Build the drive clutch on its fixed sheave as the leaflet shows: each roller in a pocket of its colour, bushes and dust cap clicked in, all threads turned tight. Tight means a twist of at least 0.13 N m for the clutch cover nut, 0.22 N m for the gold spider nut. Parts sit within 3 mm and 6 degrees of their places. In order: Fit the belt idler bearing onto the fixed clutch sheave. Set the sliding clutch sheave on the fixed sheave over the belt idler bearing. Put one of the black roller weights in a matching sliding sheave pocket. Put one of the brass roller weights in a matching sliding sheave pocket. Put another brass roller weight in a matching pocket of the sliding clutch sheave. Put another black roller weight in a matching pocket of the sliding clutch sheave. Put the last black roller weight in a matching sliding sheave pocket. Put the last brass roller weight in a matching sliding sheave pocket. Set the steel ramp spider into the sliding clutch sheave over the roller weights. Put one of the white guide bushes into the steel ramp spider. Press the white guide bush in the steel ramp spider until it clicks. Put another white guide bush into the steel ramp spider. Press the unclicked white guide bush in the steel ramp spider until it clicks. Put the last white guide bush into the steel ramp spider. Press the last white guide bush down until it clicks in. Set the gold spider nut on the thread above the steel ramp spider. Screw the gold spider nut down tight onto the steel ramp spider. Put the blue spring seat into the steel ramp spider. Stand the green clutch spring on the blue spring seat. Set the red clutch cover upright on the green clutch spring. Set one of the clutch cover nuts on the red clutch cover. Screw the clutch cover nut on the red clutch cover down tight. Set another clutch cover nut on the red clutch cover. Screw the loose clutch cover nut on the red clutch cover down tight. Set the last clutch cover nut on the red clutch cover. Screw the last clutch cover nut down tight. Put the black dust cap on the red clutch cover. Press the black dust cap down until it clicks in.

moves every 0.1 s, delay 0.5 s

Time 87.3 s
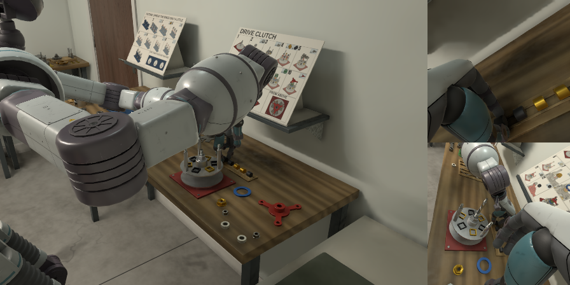C525 R518608489500600500488500599054t522520653i534595655m509595654e461567373 L514668574504600503424505436004t522460653i524426655m509446587e396623623

L493487464496517510500
L492495467496516510500m500499498
L492499471497515510500
L493501477498512508500
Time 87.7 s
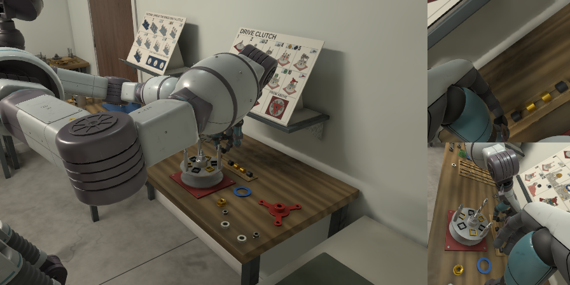C525 R518608489500600500488500599054t522521653i534595655m509595654e461567373 L511653561494600497413494451004t521460653i524426655m509446582e401615622

L495501482498509506500
L497501491
L499500497499502501500
hold
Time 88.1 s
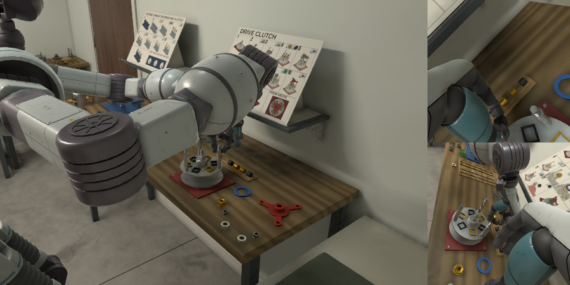C525 R518608489500600500488500599054t522521653i534595655m509595654e461567373 L508649549482598496406481470004t521460653i524426655m509445579e406613617

hold
hold
hold
L500506498501499500500e501498499
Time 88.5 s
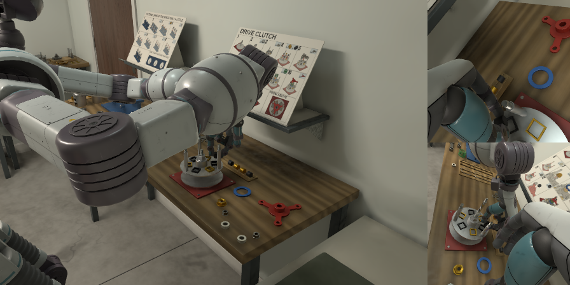C525 R518608489500600500488500599054t522520653i534595655m509595654e461567373 L505650543474597497405474481004t521460653i524426655m509445579e408613614

L499512497503498500500
L499514497
L499511498501499500500
L500506500
hold
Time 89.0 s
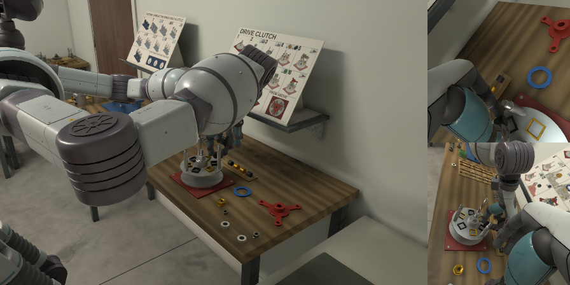C525 R518608489500600501488499599054t522521653i534595655m509595654e461567373 L505650543474597497405474481004t521460653i524426655m509445579e408613614

L500501500
hold
Lt503490497i501509497m500499499
hold
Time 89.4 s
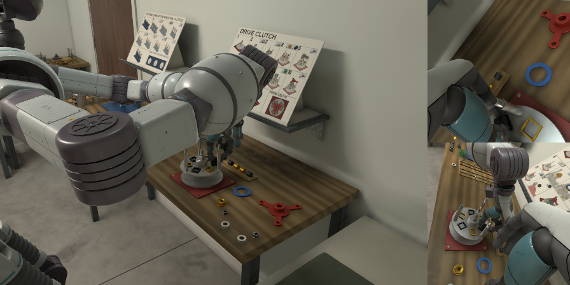C525 R518608489500600500488499599054t522521653i534595655m509595654e461567373 L505655542474597498406474479004t521460653i524426655m509445579e408614613

Lt501495499i500505499
Lt499500500i501500500m500501501
Lt499501500i500499500m500501501
hold
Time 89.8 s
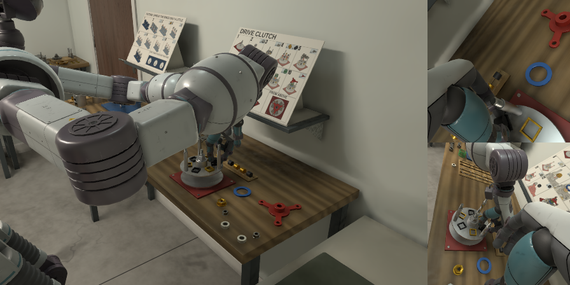C525 R518608489500600501488499599054t522521653i534595655m509595654e461567373 L505655542474597498406474479004t522460653i524426655m509445579e408614613

Lt500501500i500499500
Lt500501500
Lt500502500i500498500
Lt500501500
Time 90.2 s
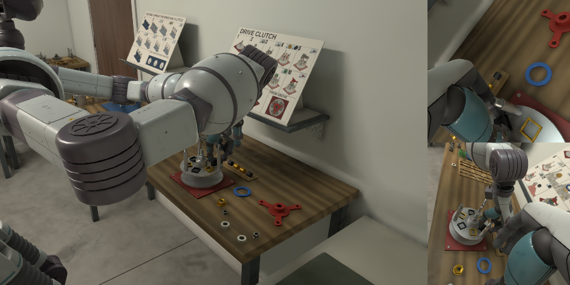C525 R518608489500600500488499599054t522521653i534595655m509595654e461567373 L505655542474597498406474479006t522461653i524425655m509445579e408614613

Li499498500
L500500500500500501500t500499500i499498500
L502494500
L505484500i500498500
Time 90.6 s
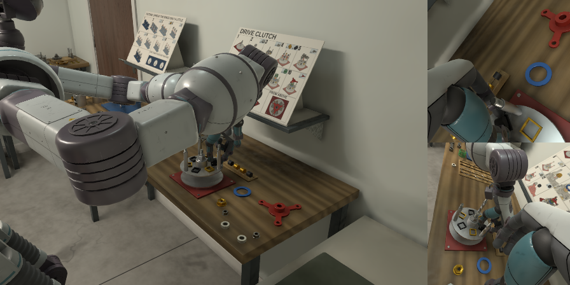C525 R518608489500600500488499599054t522521653i534595655m509595654e461567373 L505655542474597498406474479008t521463653i525424655m509445579e408614613

L508471501m500500502
L509460502m500500505
L507462510502497498500m500500507e507477503
L501475523505492496500m500501506e498482512
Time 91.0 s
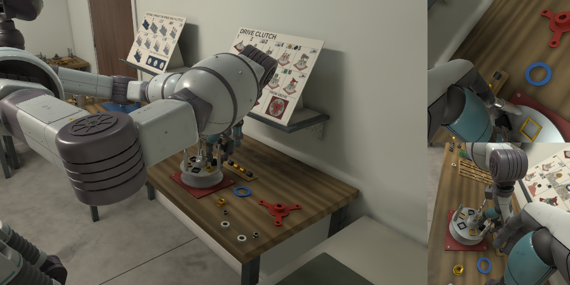C525 R518608489500600500488500599054t522521653i534595655m509595654e461567373 L505655542473596498406474479008t521463653i524423655m509445579e409614613

L496494536507487494500i499500500m500500503e488493520
L492507543508485492500m500500503e483501523
L490519545510485492500m500500503
L490525544510485493500m500500503
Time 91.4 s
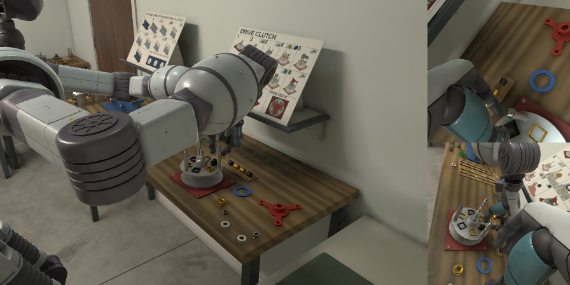C525 R518608489500600501488499599054t522521653i534595655m509595654e461567373 L508641543474597499406475477009t521462653i524421655m509445584e412606612

L492528542510485494500m500500503
L494529541510486495500m500500503
L496525536509489496500e489505509
L499517530507492497500m500500502
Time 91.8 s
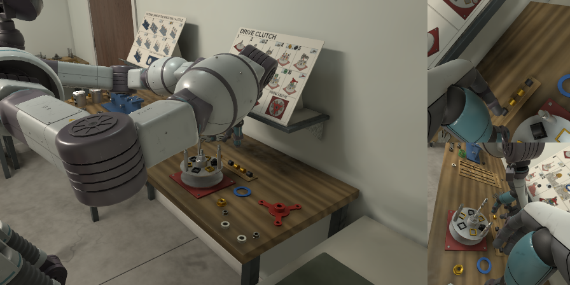C525 R518608489500600501488499599054t522521653i534595655m509595654e461567373 L506642560484599505411488457009t521462653i523421655m509446588e406606621

L501508520504495498500
L501504509
L500501502501499500500
L500500499
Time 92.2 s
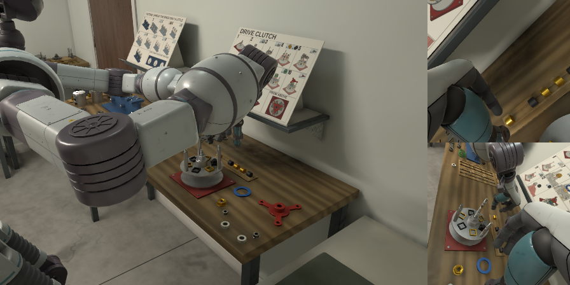C525 R518608489500600501488499599054t522520653i534595655m509595654e461567373 L504653577489598515420501440008t521462653i523421655m509446592e399610626

hold
hold
hold
L507511499
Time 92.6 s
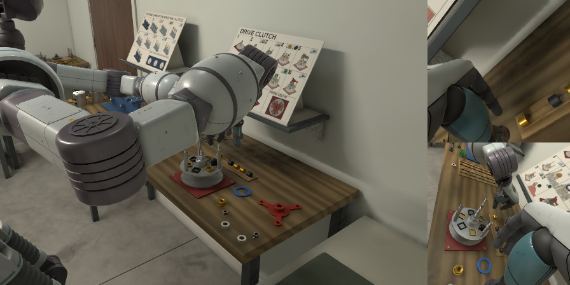C525 R518608489500600500488500599054t522521653i534595655m509595654e461567373 L504655582490598518423504436008t521462653i523421655m509446593e398610627

L512522498500501500500
L512531498
L509529499500501499500e501511493
L505525500e499508496
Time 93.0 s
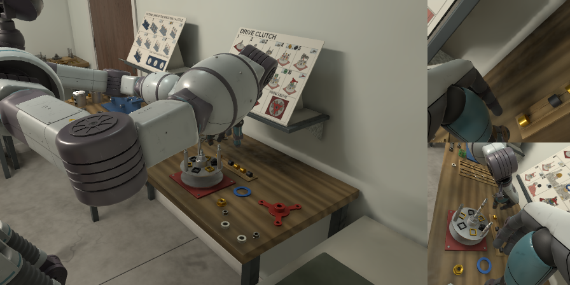C525 R518608489500600500488500599054t522521653i534595655m509595654e461567373 L504655582490598519423504436008t521462653i523421655m509446593e398610627

L501519500e499507498
L499511500
hold
Lt500501500
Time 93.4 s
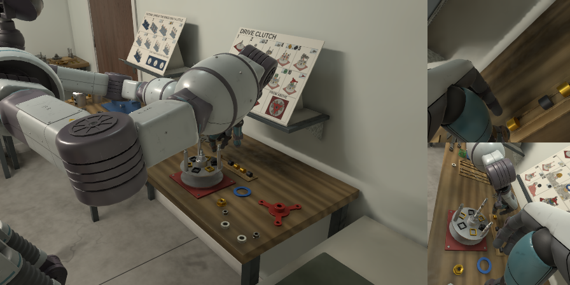C525 R518608489500600500488500599054t522521653i534595655m509595654e461567373 L508666581490598519423504437008t521462653i523421655m509446593e400615624

L500501500
hold
hold
L500500500t500497500i500503500
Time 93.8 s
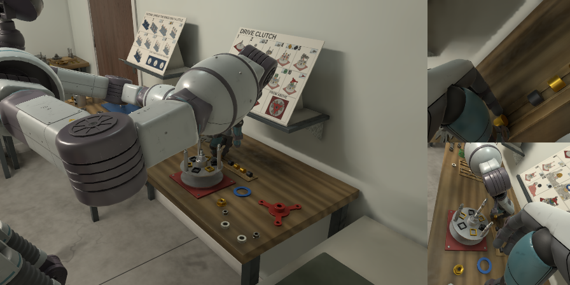C525 R518608489500600501488499599054t522521653i534595655m509595654e461567373 L509670581490598519423505437008t521462653i523421655m509446593e399616623

Lt500496500i500504500
L500499500i500504500
Lt501500500i501504500
Lt501498499i501502499
Lt501494498i501505498m500500497
Lt501489497i501508497m500501496
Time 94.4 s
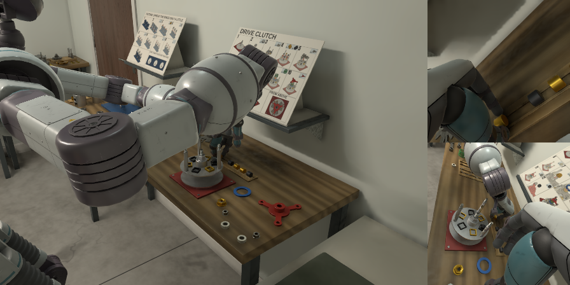C525 R518608489500600500488499599054t522521653i534595655m509595654e461567373 L509671581490598519423505437006t521461653i524423655m509446593e399617623

Lt501491498
L500498500m500500496
L500489500m500500496
L499478498m500500496
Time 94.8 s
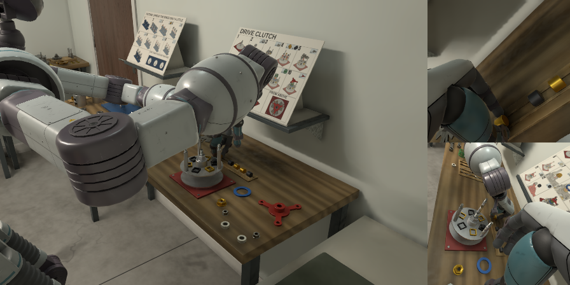C525 R518608489500600500488500599054t522521653i534595655m509595654e461567373 L509670581490598519423505437004t522460653i524425654m509446591e399616623

L494467490499497501500m500500496
L488461482498494502500e511485496
L487455477498492504500m500500496e516479492
L489452476497491504500e520463493
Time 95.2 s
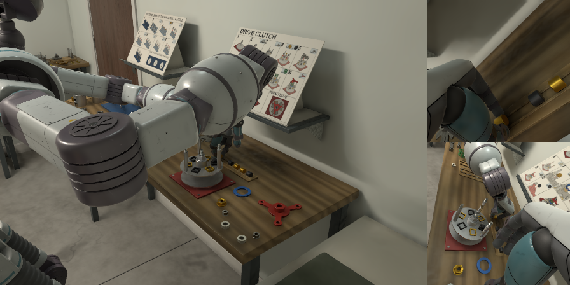C525 R518608489500600500488500599054t522521653i534595655m509595654e461567373 L509669581490598519423505437003t521459653i524425654m509446587e399616623

L493450476497491505500m500499497e523445493
L495451478496489505500e523435493
L495460476495487506500e522443487
L493474475493484506500t500492498m500499498e519457484
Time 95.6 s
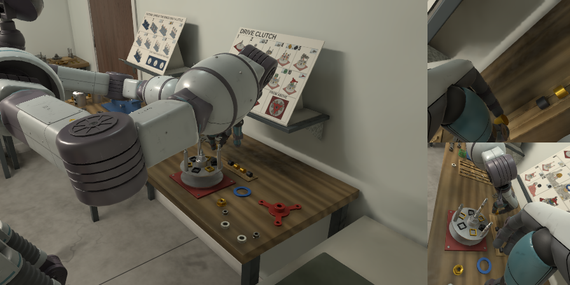C525 R518608489500600500488500599054t522521653i534595655m509595654e461567373 L504652574486598515428501431003t521459653i524425654m509446582e403610623

L494491475493483506500e516474482
L494508478493483506500e512487484
L495528482493485505500e509492488
L496539487493486504500e506490492
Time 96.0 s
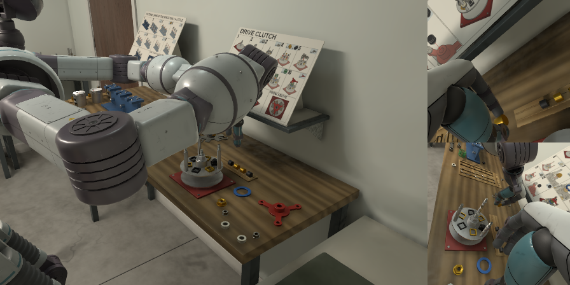C525 R518608489500600500488500599054t522521653i534595655m509595654e461567373 L501636566480598508438493422004t521459653i524425654m509445580e411588619

L496538492494489503500e504491495
L497527495496492502500e503493496
L499514497e501496498
L500505498499499500500e500498499
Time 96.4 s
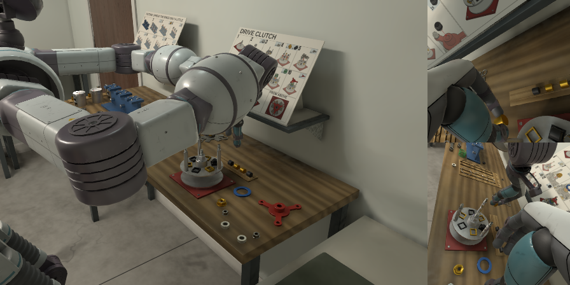C525 R518608489500600500488500599054t522521653i534595655m509595654e461567373 L499638556472596493458481411004t521459653i524425654m509444578e417581613

hold
hold
hold
hold
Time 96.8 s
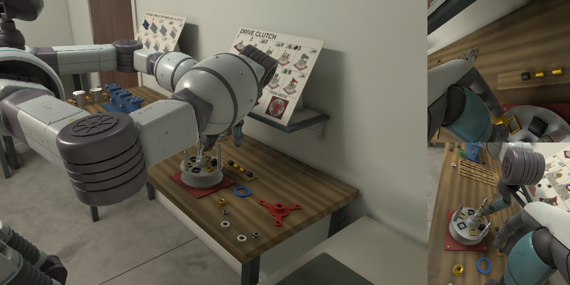C525 R518608489500600500488500599054t522521653i534595655m509595654e461567373 L498650553471594484470475408004t521459653i524425654m509444578e418578611

L499505499e502494498
L499511498501499501500e504489495
L499513499e504493495
L500510499500500501500e502500497
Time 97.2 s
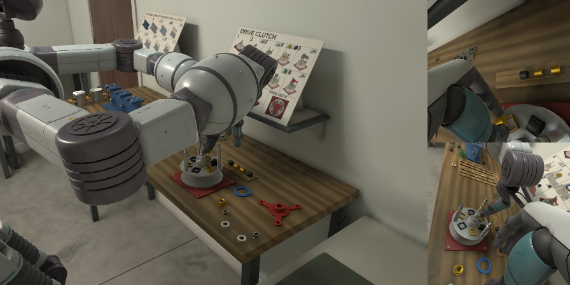C525 R518608489500600500488500599054t522521653i534595655m509595654e461566373 L497650553471594483470474408004t521459653i524425654m509444578e418578611

L500505501
hold
hold
hold
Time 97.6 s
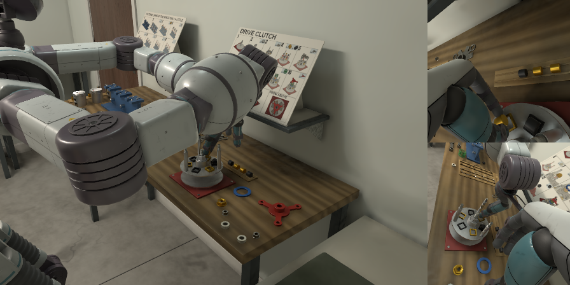C525 R518608489500600500488500599054t522521653i534595655m509595654e461567373 L497654552470594484471475408004t521459653i524425654m509444578e419575610

L500501500
hold
L500501500
L500501500
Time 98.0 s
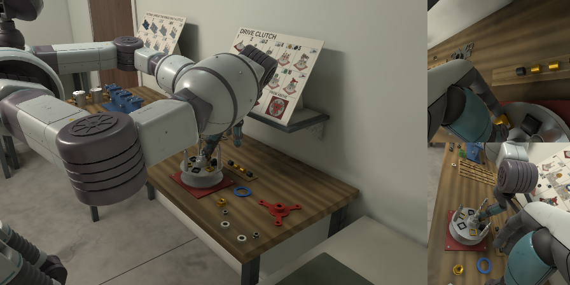C525 R518608489500600500488500599054t522521653i534595655m509595654e461567373 L497655552469594484470474408004t521459653i524425654m509444578e419576610

hold
hold
Lt502492498i501507498
Lt501496499i500504499
L500500500t499500500i500501500
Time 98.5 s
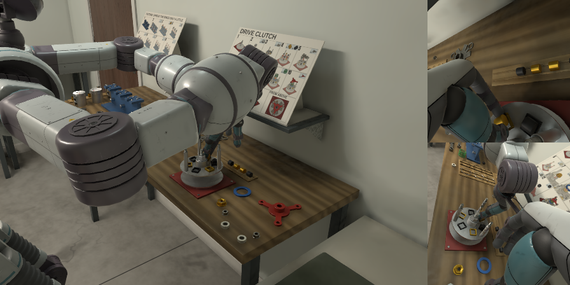C525 R518608489500600500488499599054t522521653i534595655m509595654e461567373 L497655552470594484470474408004t521459653i524425654m509444578e419576610

Lt500501500i500499500
Li500499500
L502495501500500501500i500499500
L505486503
L508474505t500501500i500499500m500500502
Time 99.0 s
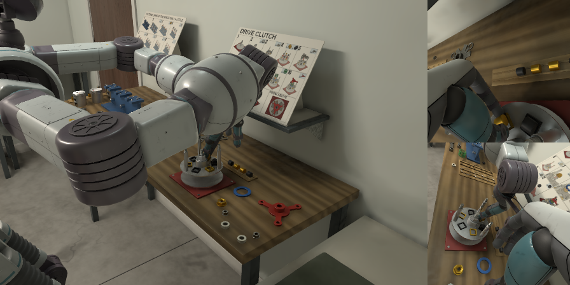C525 R518608489500600500488499599054t522521653i534595655m509595654e461567373 L497655552470594484470474408005t521460653i524425654m509444578e419576610

L508465506t500502500i500499500m500501506
L509465506501502499500i499498500m500503507e499478500
L512472505502505496500m500500507e500479499
L518490502503509494500m500500504
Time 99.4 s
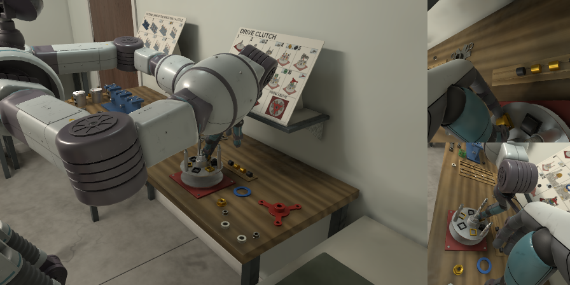C525 R518608489500600500488500599054t522521653i534595655m509595654e461567373 L497654553469594484471474408006t521461653i524424654m509444578e419575610

L524510498504513492500m500500503e504510495
L526521495505515490500m500500503e503522496
L523523494504515489500
L518517496503515488500m500500503
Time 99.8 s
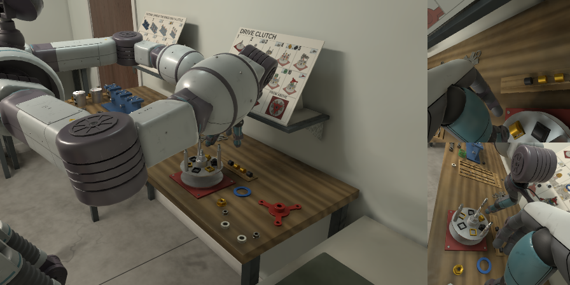C525 R518608489500600500488499599054t522521653i534595655m509595654e461567373 L502640555470594486467476409008t521462653i523422654m509447585e419567609

L513515498502515488500m499500503
L511514501502515488500
L511516506502515489500m500499502
L510517511501513490500
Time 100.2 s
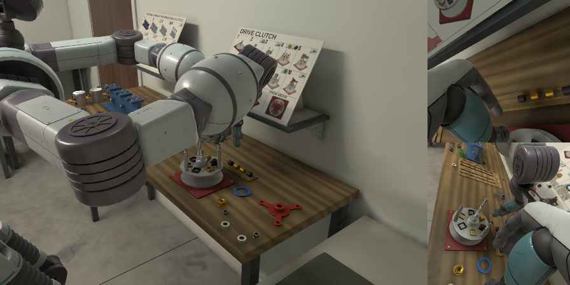C525 R518608489500600500488500599054t522521653i534595655m509595654e461567373 L511644555479598495450485414008t521462653i523421654m509446589e420572608

L507516514500510492500
L504511512500506495500e491503513
L502505506
L501501501500501499500
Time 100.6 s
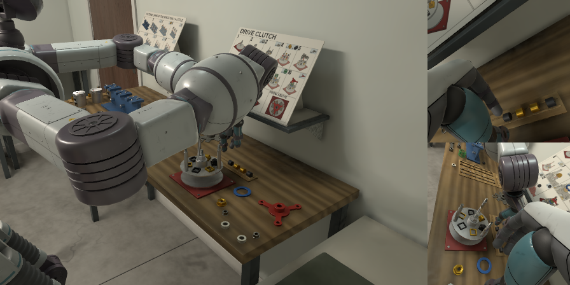C525 R518608489500600501488499599054t522521653i534595655m509595654e461567373 L517650555494600502432497426008t521462653i523421654m508446592e418574612

hold
hold
hold
hold
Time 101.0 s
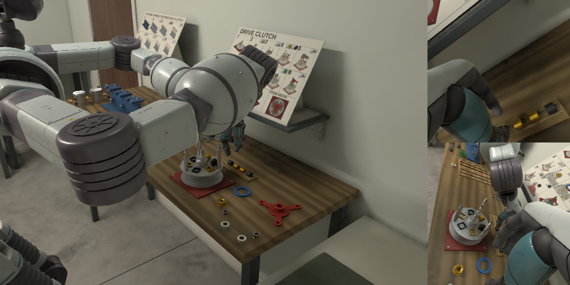C525 R518608490500600500488500599054t522521653i534595655m509595654e461567373 L521655560503600503424505435009t521462653i523421654m509445593e414576617

L506511500
L511522500
L511531499
L508530500e504516493
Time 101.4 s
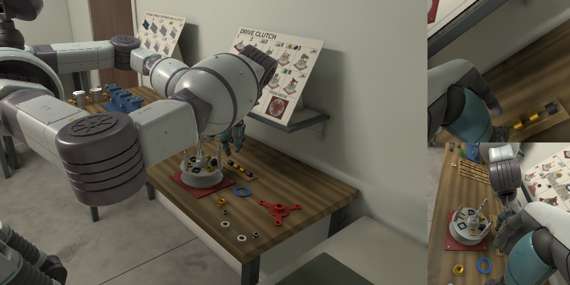C525 R518608489500600501488499599054t522521653i534595655m509595654e461567373 L521656560503600503424505436009t521462653i523421654m509445593e414576617

L504525499e502512495
L501519500e500509498
L500509500
hold
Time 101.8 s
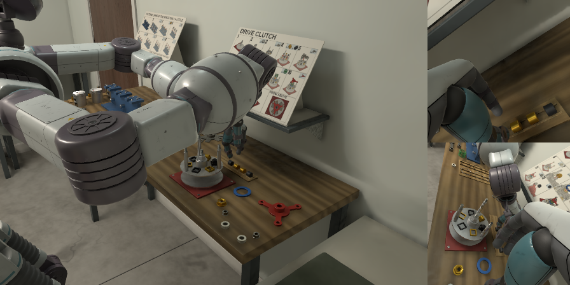C525 R518608489500600500488500599054t522520653i534595655m509595654e461567373 L523661560503600503424504436009t521462653i523421654m509445593e416582615

hold
hold
Lt501500500
hold
